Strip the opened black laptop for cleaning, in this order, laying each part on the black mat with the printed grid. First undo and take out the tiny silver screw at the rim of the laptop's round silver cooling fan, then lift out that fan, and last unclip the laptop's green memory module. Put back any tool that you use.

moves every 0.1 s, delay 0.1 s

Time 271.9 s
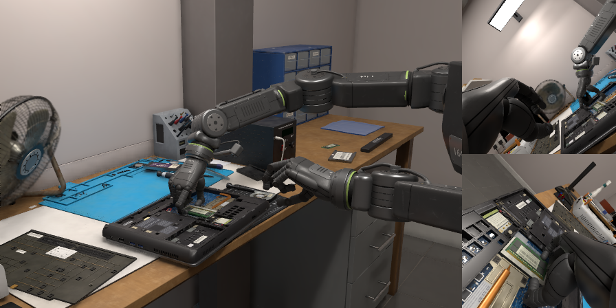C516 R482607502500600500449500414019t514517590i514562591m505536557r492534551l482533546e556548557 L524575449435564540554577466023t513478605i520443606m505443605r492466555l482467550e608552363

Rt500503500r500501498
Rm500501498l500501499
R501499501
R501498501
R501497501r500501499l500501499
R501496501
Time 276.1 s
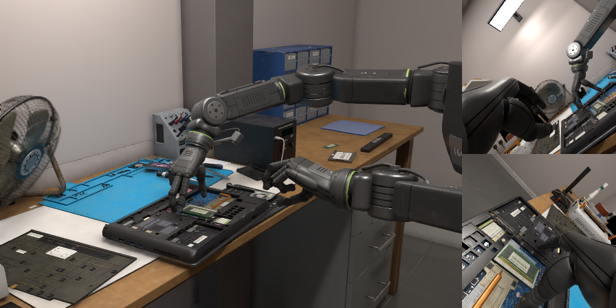C516 R482600502500600500449500414081t513490603i520589604m505589605r492534556l482532550e557544558 L524575449435564540554577466023t513478605i520443606m505443605r492466555l482467550e608552363

R503500499t500511501i500486501m500487500
Rt500515501i500488500m500487500
R502500499t500513500i500490499m500487500
Rt500512500i500496500m500490500
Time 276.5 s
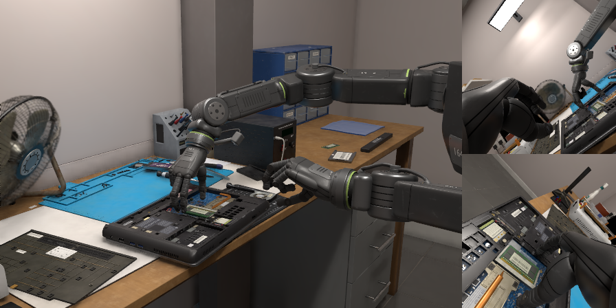C516 R482600502500600500449500414064t513500605i520576606m505578605r492534556l482532550e557544558 L524575449435564540554577466023t513478605i520443606m505443605r492466555l482467550e608552363

Rt500506500i500495500m500495500
R501501500t500505500
R501502500t501519497i499489499m500492498r500500498l500501499
R501503501t500501500i500499500m500499500r500500499l500500501
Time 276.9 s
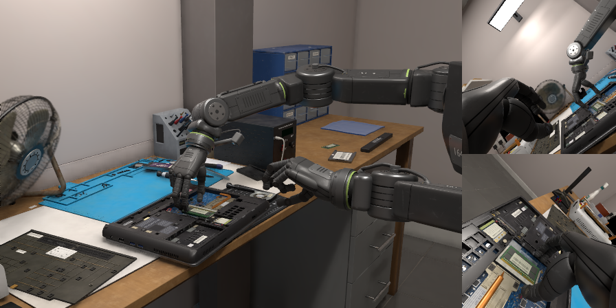C516 R482600502500600500449500414046t513510605i520569605m505569605r492534556l482532550e557544558 L524575449435564540554577466023t513478605i520443606m505443605r492466555l482467550e608552363

R502504501t501515497i499491499m500491499r500500499l500500499
R502504501t499491501i500503500m500503501r500500501l500500501
R501504500
R501504500
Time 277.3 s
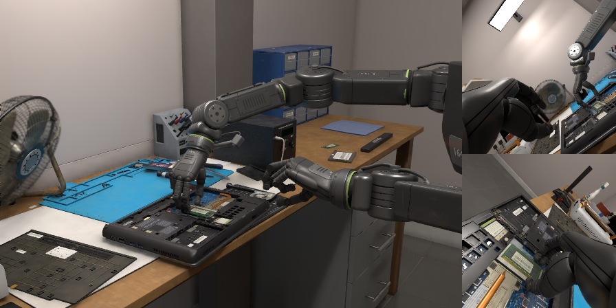C516 R482602502500600500449500414028t513522603i519562605m505563604r492534555l482533549e557545558 L524575449435564540554577466023t513478605i520443606m505443605r492466555l482467550e608552363

R501503500
R501503500
hold
hold
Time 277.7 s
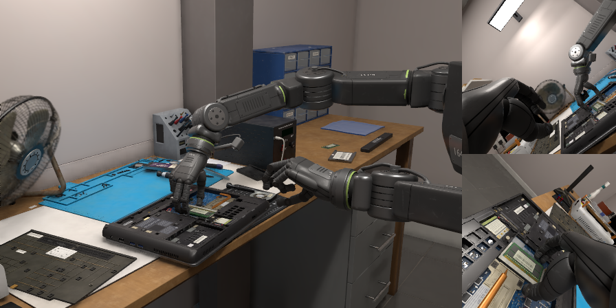C516 R482603502500600500449500414043t512512604i519567605m505567605r492534555l482533550e557546558 L524575449435564540554577466023t513478605i520443606m505443605r492466555l482467550e608552363

hold
Rt500506500i500496500m500495500
R501501500
Ri500496500
Rt500505500i500496501m500496501
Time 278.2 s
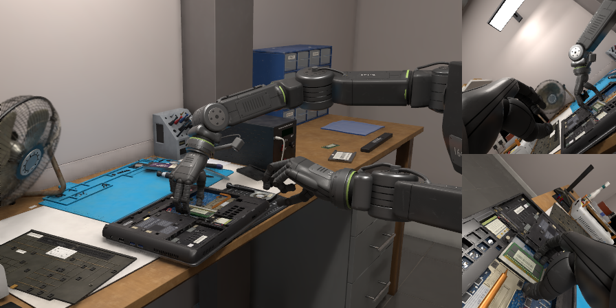C516 R482603502500600500449500414037t512514605i519564605m505563605r492534555l482533550e557546557 L524575449435564540554577466023t513478605i520443606m505443605r492466555l482467550e608552363

Rt500505500i500496500m500501500
Rt501509498m500496499
R502502501t503526492i499489497m500489496r500500498l500500498
Rt505540482i498481494m499481492l501500498
Rt505542480i498478493m499480492r500500497
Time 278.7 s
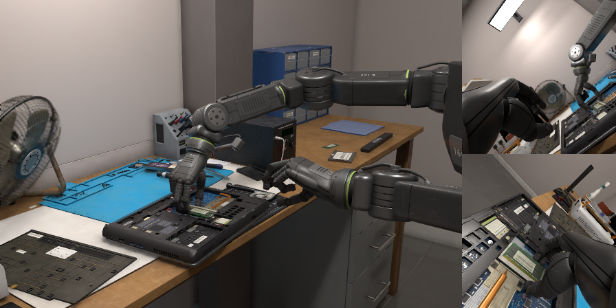C516 R482603502500600500449500414032t512517604i520562605m505562605r492534555l482533550e557546557 L524575449435564540554577466023t513478605i520443606m505443605r492466555l482467550e608552363

Rt506542479i498477492m499478491l501500498
Rt505540480r500500498
Rt504534485i498482495m500482493r500500498l500500498
R501504501499500501500t503522492i499487497m500487496r500500498l500500498
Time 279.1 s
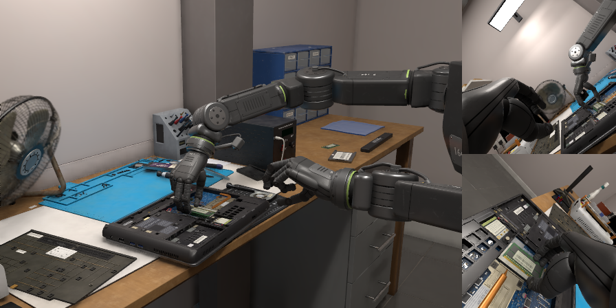C516 R482602502500600500449500414022t512525603i520560605m505559605r492534552l483533547e557546557 L524574449435564540554577466023t513478605i520443606m505443605r492466555l482467550e608552363

R501503501497500502500t502514495i499491498m500492497r500500498
R502502501495500503500t501506499i500496500m500496499r500500498l500500498
R502502502494500504500t500496501i500500501m500501500r500500498
R502501502494500504500t500494501i500501500m500502500r500501499l500501499
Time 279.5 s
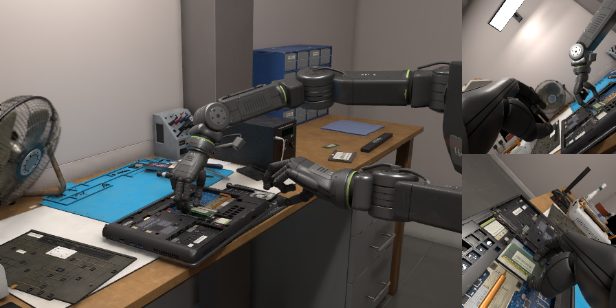C516 R482602502499600498448497414023t513524603i520560605m505559605r492534550l482533545e557546559 L524575449435564540554577466023t513478605i520443606m505443605r492466555l482467550e608552363

R502501502494500504500i500501500r499501501l500501501e503504509
R502501502494500503500r500501503l500500503
Rt501500501i500498500m500498500r500500504
Rt501508499i499494499m500494499r500500502
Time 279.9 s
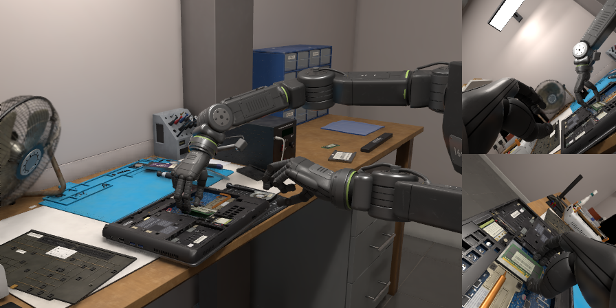C516 R482602502494599491448490415026t512523603i520561605m506561605r492534550l482534545e558547562 L524575449435564540554577466023t513478605i520443606m505443605r492466555l482467550e608552363

Rt502517495i499489497m499489496r500500499l500500499
Rt502520493i499488497m499488496
Rt502516495i499491498m499490497r500500498l501501498
R501502500501500500500t501513496m500492498r500500498l501501498
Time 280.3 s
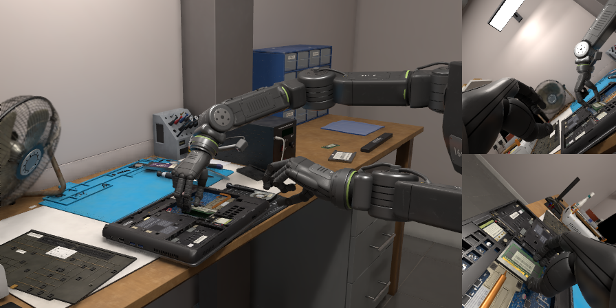C516 R482602502494599489448488415024t512523604i520560605m505560605r492534551l482533546e559547563 L524575449435564540554577466023t513478605i520443606m505443605r492466555l482467550e608552363

R501500500504500498500t501509498i499494499m500494499r500500498
R501497500508500495500t501506499i500496500m500495500r500500498l500500498
R501495500511500493500t501503500i500497500m500496500r500501498l500501499
R501493500512500492500t500502500i500497500r499501499
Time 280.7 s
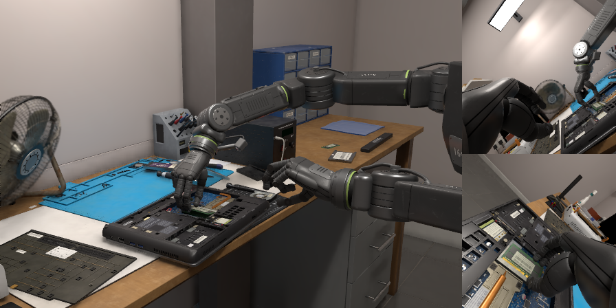C516 R482602502496600493448492415024t513523604i520560605m505560605r492534549l482534544e558546561 L524575449435564540555577466023t513478605i520443606m505443605r492466555l482467550e608552363

R501492500513500492500t500499500i500497499m500497499r499501501l500500501
R501493500513500492500t500494501i500499500m500499500r500499508l501498507
R501495500513500492500m500499499
R502497501510500494500l500499505
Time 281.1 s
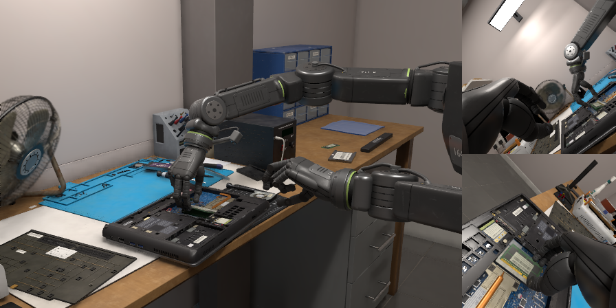C516 R482600502505600507448509415024t513524604i520560605m505560606r491535550l482534545e555542554 L524575449435564540554577466023t513478605i520443606m505443605r492466555l482467550e608552363

R502498501
Ri500497499m500497499
Ri500496499m500496499
hold
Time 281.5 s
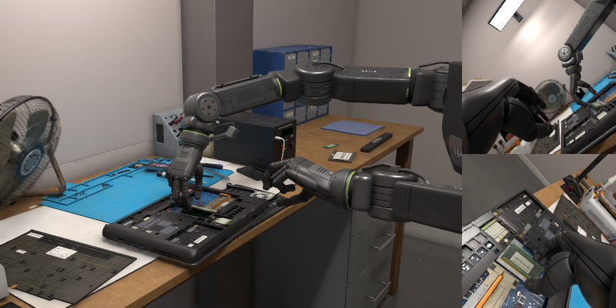C516 R483599502510598516449519416029t513520605i520561606m505561605r492534556l482533550e554541548 L524575449435564540554577466023t513478605i520443606m505443605r492466555l482467550e608552363

R501499501m500496500
Ri500496500m500496500
R502500501m500496500
Ri499496499m500496499
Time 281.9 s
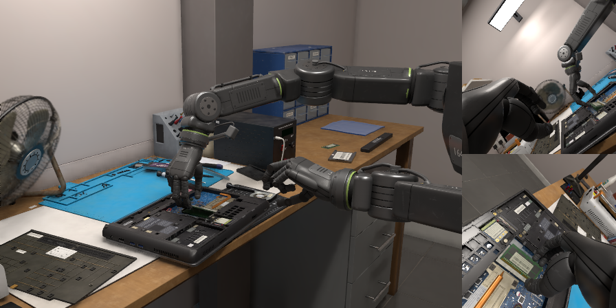C516 R482598502510598516449519416027t513520605i520560606m505560606r492534556l482533550e554541548 L524575449435564540554577466023t513478605i520443606m505443605r492466555l482467550e608552363

hold
hold
R502500502
hold
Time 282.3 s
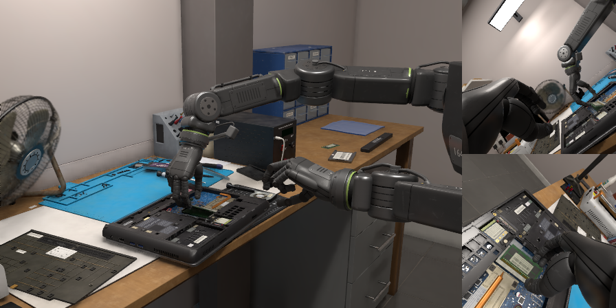C516 R482598502510598516449519416027t513520605i520559605m506559605r492534556l482533550e554541548 L524575449435564540555577466023t513478605i520443606m505443605r492466555l482467550e608552363

hold
hold
Ri500498500m499497500
hold
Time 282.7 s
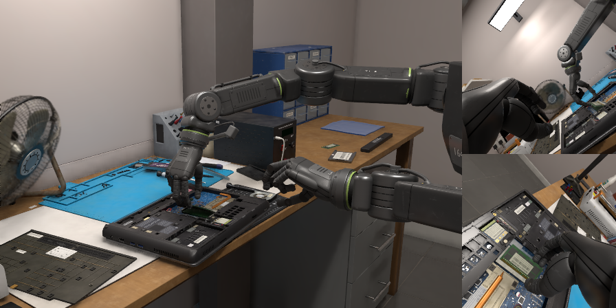C516 R482598502510598516449519416026t513520605i520559605m506559605r492534556l482533550e554541548 L524575449435564540554577466023t513478605i520443606m505443605r492466555l482467550e608552363

R502500502501500499500
R501499501504500497500
R501498501506500496500i500498500m500497499
R502497501506500496500
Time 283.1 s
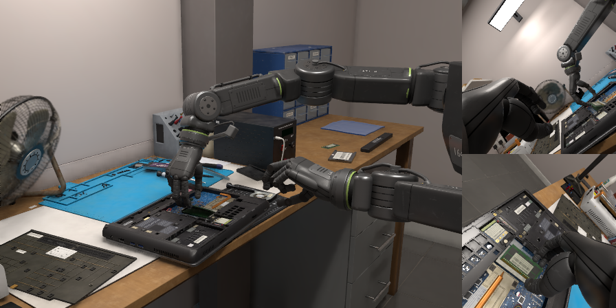C516 R483598502511598517449520416027t513520605i520559605m505559606r492534556l482533550e554541547 L524575449435564540554577466023t513478605i520443606m505443605r492466555l482467550e608552363

R502497502506500497500
R503497502505500498500
R502497502504500498500i500501500m501501500
R503497501504500498500i500502500m501502501
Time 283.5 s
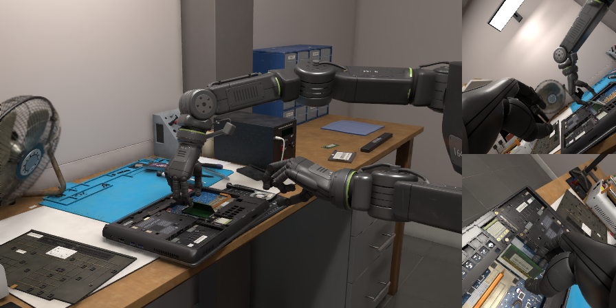C516 R483597502515596524450528418025t513520605i520557605m505557605r492534556l482533550e553540542 L524575449435564540554577466023t513478605i520443606m505443605r492466555l482467550e608552363

R503498500504500498500
R504500501503500498500m500502500
R505501500503500498500
R506501500
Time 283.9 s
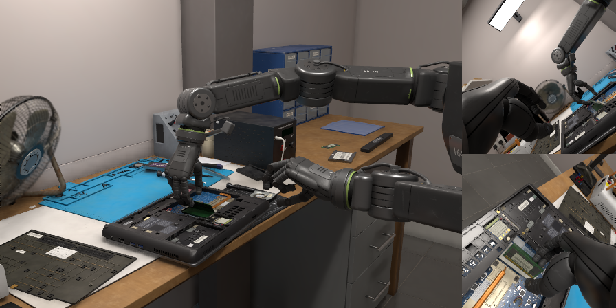C516 R483597503517595528451533419026t513520605i520559605m506559605r492534556l482533550e553540540 L524575449435564540554577466023t513478605i520443606m505443605r492466555l482467550e608552363

R506501500502500499500
R504500501
hold
hold
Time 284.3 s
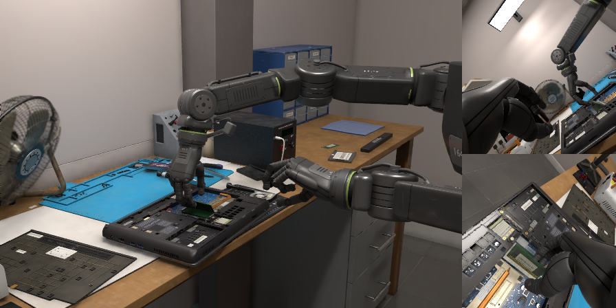C516 R485598502518594530451535420027t513520605i520559605m505560605r492534556l482533550e553540540 L524575449435564540554577466023t513478605i520443606m505443605r492466555l482467550e608552363

hold
hold
hold
hold
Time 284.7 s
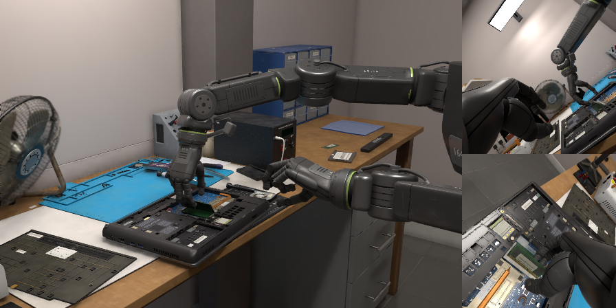C516 R485597503518594530451535420027t513520605i520559605m505560605r492534556l482533550e553540540 L524575449435564540554577466023t513478605i520443606m505443605r492466555l482467550e608552363

hold
hold
hold
hold
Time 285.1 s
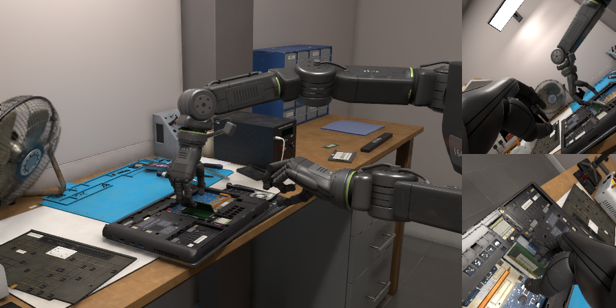C516 R485597503518594530451535420027t513520605i520559605m505560605r492534556l482533550e553540540 L524575449435564540554577466023t513478605i520443606m505443605r492466555l482467550e608552363

R501500499t500505500i500496500m500496500
R501500498
R501500498501499500500t500505500i500496500m500496500
R501501498t500505500i500495500m500496500
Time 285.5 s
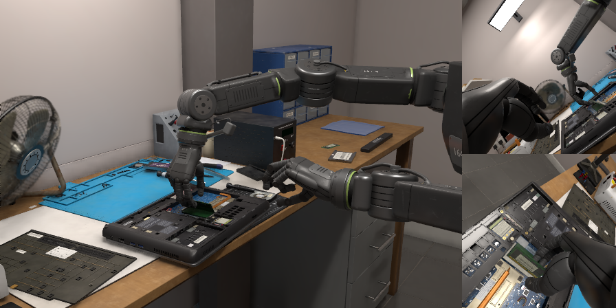C516 R484598502518594530451535420021t513523605i520557605m505557605r492534556l482533550e553540539 L524575449435564540554577466023t513478605i520443606m505443605r492466555l482467550e608552363

R501501498t500504500m500496500
R501501498t500505500i500495500m500496500
R501501497500500499500t500505500i500495500m500495500
R501501497t499505500i500495500m500496500
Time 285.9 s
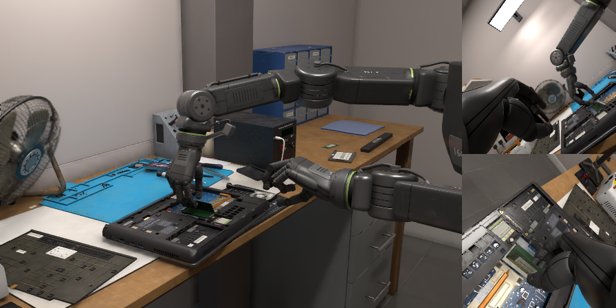C516 R484598501518593531452536420010t513529605i520551605m505552605r492534556l482533550e553541537 L524575449435564540554577466023t513478605i520443606m505443605r492466555l482467550e608552363

R501501497t499505500i500495500m500495500
R501500498501500500500t500505500i500495500m500495500
Rt500505500i500495500m500495500
Rt500501499i500499499m500497500
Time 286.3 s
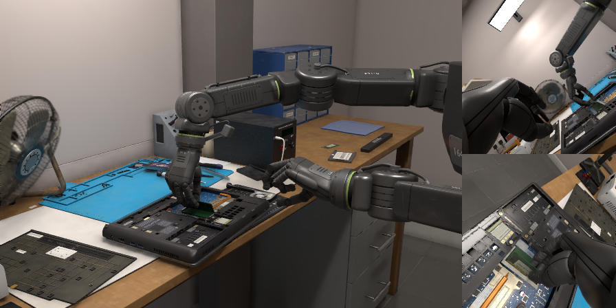C516 R484599500519593531453537420001t512533605i520546606m505547605r492534556l482533550e553541535 L524575449435564540554577466023t513478605i520443606m505443605r492466555l482467550e608552363

Rt501507497i499497498m500498498r500500499l500500499
Rt501513495i499495498m499497498r500500497l500500498
Rt502517494i498493498m499495497
Rt502515494l501500498
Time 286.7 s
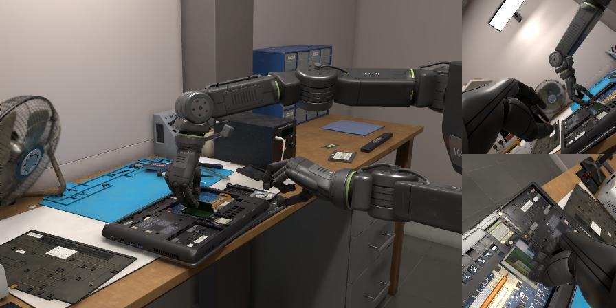C516 R484599500519593532453537420000t512534605i520546605m505546605r492534555l482533549e553541534 L524575449435564540554577466023t513478605i520443606m505443605r492466555l482467550e608552363

Rt502514495i498492497m500494497r500500498l501501498
Rr500500498
Rt502513495r500500498l500500498
hold
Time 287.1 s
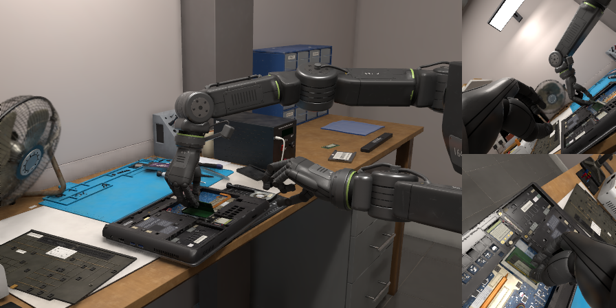C516 R484598500519593532452537420000t512535605i520545606m505546605r492534552l483534547e553541534 L524575449435564540554577466023t513478605i520443606m505443605r492466555l482467550e608552363

Ri498493497r500500498l500500498
R502500501
hold
Rr500501498l500501498
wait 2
R502498500
R502496500499500501500r499501499
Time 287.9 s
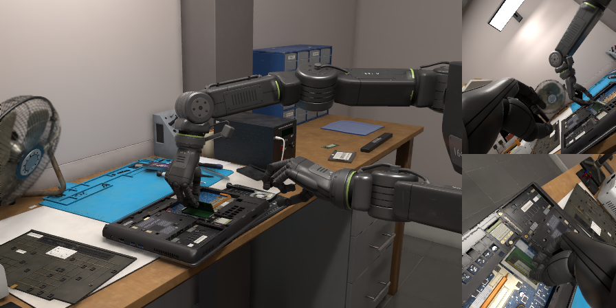C516 R484599500519593532452537420000t512535605i520545606m506546605r492535548l482535543e553541534 L524575449435564540554577466023t513478605i520443606m505443605r492466555l482467550e608552363

R501493500497500502500
R501490500495500503500
R502485501491501505500
R503480503488501507500
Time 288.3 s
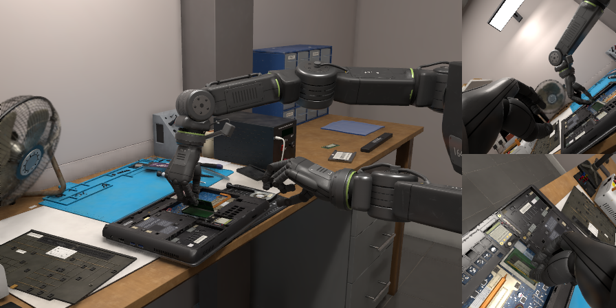C516 R484597500518594530452535419000t512535605i520545606m506546605r491536547l482535543e553540537 L524575449435564540554577466023t513478605i520443606m505443605r492466555l482467550e608552363

R506475506485500509500
R508473508485500509500e511487546
R507479507489500507500
hold
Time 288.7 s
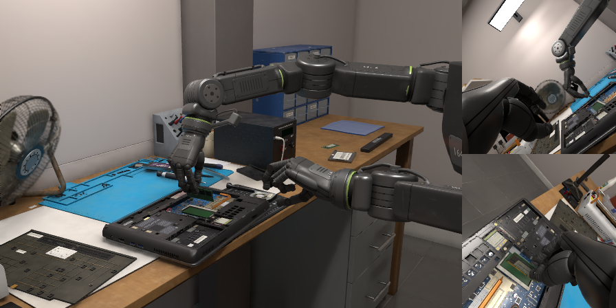C516 R484590501509598516449518416000t512535605i520545606m506546605r491536547l482535543e555537551 L524575449435564540554577466023t513478605i520443606m505443605r492466555l482467550e608552363

hold
hold
hold
hold
